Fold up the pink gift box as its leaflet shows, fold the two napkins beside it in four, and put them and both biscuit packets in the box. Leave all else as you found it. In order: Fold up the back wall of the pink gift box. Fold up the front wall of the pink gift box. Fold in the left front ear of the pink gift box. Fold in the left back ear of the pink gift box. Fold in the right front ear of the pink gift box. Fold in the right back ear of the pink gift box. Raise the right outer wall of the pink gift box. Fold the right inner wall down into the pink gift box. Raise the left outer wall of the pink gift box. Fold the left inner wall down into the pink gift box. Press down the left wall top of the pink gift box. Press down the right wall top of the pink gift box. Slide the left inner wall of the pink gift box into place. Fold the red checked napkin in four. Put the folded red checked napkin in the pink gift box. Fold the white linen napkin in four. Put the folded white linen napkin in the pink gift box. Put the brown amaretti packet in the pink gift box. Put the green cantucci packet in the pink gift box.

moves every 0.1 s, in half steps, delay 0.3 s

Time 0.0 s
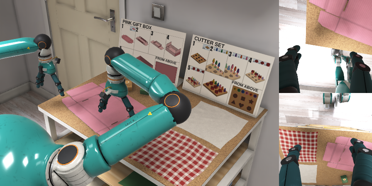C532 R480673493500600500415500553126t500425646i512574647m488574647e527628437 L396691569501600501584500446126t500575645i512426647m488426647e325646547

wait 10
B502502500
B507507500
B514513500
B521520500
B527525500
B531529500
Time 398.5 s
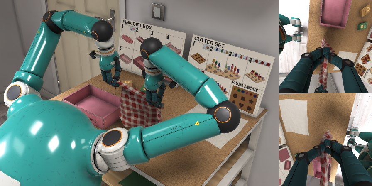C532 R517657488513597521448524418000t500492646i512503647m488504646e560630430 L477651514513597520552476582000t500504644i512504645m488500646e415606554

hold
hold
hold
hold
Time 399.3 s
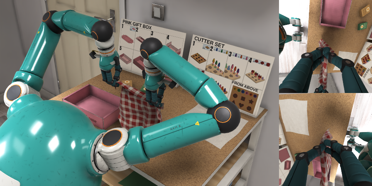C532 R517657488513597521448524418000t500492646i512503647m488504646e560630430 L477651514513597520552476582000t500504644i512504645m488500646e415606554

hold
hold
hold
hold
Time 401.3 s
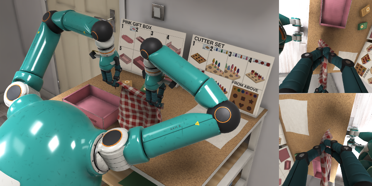C532 R517657488513597521448524418000t500492646i512503647m488504646e560630430 L477651514513597520552476582000t500504644i512504645m488500646e415606554

hold
hold
hold
hold
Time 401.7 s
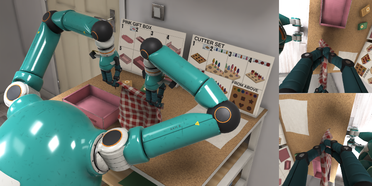C532 R517657488513597521448524418000t500492646i512503647m488504646e560630430 L477651514513597520552476582000t500504644i512504645m488500646e415606554

hold
hold
hold
hold
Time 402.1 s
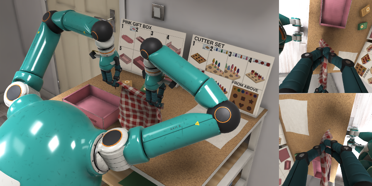C532 R517657488513597521448524418000t500492646i512503647m488504646e560630430 L477651514513597520552476582000t500504644i512504645m488500646e415606554

hold
hold
hold
hold
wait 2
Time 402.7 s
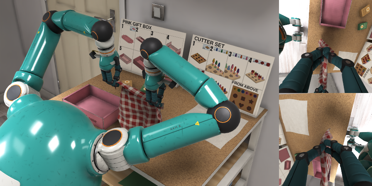C532 R517657488513597521448524418000t500492646i512503647m488504646e560630430 L477651514513597520552476582000t500504644i512504645m488500646e415606554

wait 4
R494504489 L494504489
R488510480 L487508478
R485512476 L485510476502500500500
R488514480 L488512480
R491516484500500498500 L491514484
R493516487 L493514487
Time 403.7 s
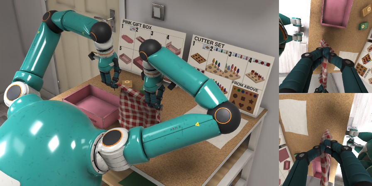C532 R516658486513597521448524418000t500492646i512503647m488504646e560630428 L476652512513597520552476582000t500504644i512504645m488500646e416606553

R497518495498500500500 L497516495498500502500
R500522502 L501520504
R509524513498500502500 L509524515498500502500
R514526520496500503500 L515524524496500503500
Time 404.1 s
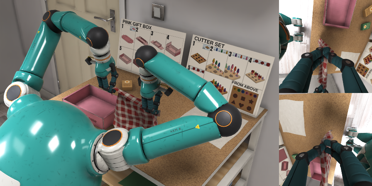C532 R514661482514597521448525418000t500492646i512503647m488504646e560630426 L474655508514597521552475582000t500504644i512504645m488500646e416605552

R520526527496502503500 L520522529495500503500
R520524531496500503500 L521522533
R523522534496500503500 L521520535496500501500
R524522536496500503500e504510518 L522518536495500503500
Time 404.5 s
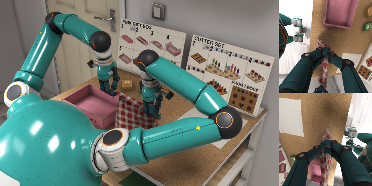C532 R515666485513597519448523418000t500492646i512503647m488504646e561633426 L475660511512597520552477582000t500504644i512504645m488500646e418608554

R526522538496500503500e502508518 L524518538
R526522540496500503500 L526520540496500503500
R526524540495500503500 L524524540495500503500
R526526538 L524524538495500503500
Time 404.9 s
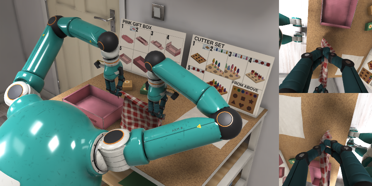C532 R520671492510598516447519417000t500492646i512503647m488504646e562636430 L480664518510598516553481583000t500504644i512504645m488500646e418613559

R526528538496500501500 L524526538496500503500
R526528538496500503500 L524528538496502503500
R524530536495500503500 L524528536496502501500
R524532536496500503500 L524528536496500501500
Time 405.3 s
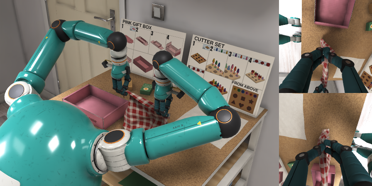C532 R526676500508599512447514417000t500492646i512503647m488504646e563639435 L485669527507599512553486584000t500504644i512504645m488500646e419619562

R523530534496500503500 L521528533496500503500
R523528532496500503500 L520528531495500503500
R520528529496500501500 L520526529
R518528527496500501500 L518526529496500503500
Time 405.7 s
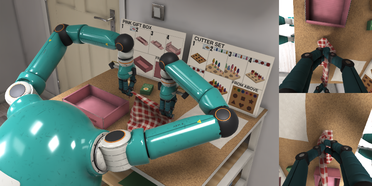C532 R531683509505600508447510416000t500492646i512503647m488504646e564643441 L490675535505599509554489584000t500504644i512504645m488500646e421624565

R517526525e497506517 L517524525496500503500e509514502
R517524525498500502500 L515522524496500501500e506508501
R515520522496500503500 L513520522496500501500e507512503
R514522520 L512520520
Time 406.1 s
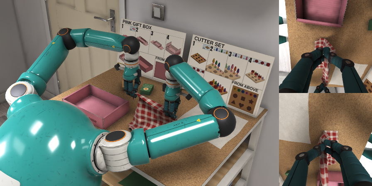C532 R535689515504600505447506416000t500492646i512503647m488504646e564647446 L494681541503600506554494584000t500504644i512504645m488500646e423629566

R512520518498500500500 L512520518498500502500
R511520516498502500500 L512518518498500502500
R511518514498502500500 L509516516498500500500
R509516515498500502500 L509514515498500500500
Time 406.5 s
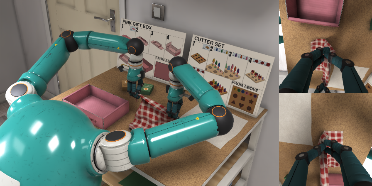C532 R538694520502600502446503416000t500492646i512503647m488504646e563649450 L497686546502600503554497584000t500504644i512504645m488500646e425632566

R509514515 L509514513
R508514511498500500500 L508514511498500500500
R505508505 L504508507
L501502504
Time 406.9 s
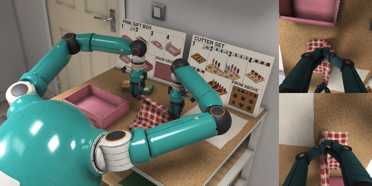C532 R540698524501600501446501416000t500492646i512503647m488504646e563651453 L500690550500600501554499584000t500504644i512504645m488500646e427635567

R500500500
hold
hold
hold
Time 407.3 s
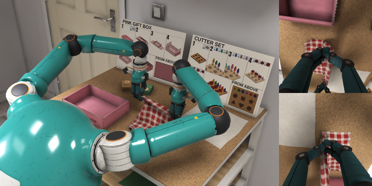C532 R542700525500600500446500416000t500492646i512503647m488504646e562652454 L501691551500600500554500584000t500504644i512504645m488500646e427636567

hold
hold
hold
hold
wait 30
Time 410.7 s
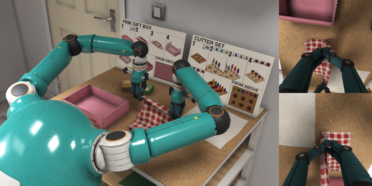C532 R541700525501600500446500416000t500492646i512503647m488504646e562652454 L501691551500600500554499584000t500504644i512504645m488500646e427636567

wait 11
R498502498 L495502495
R493502495 L492504489
R491504494 L489506488
R490504492 L487506488
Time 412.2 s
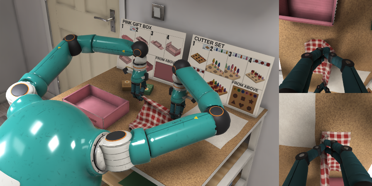C532 R541700525501600500446500416000t500492646i512503647m488504646e562652454 L501691551500600500554499584000t500504644i512504645m488500646e427636567

R490506492500500502500 L487508486498500502500
R488508492 L485510485
R486510491 L485512485
R485510489 L483514485
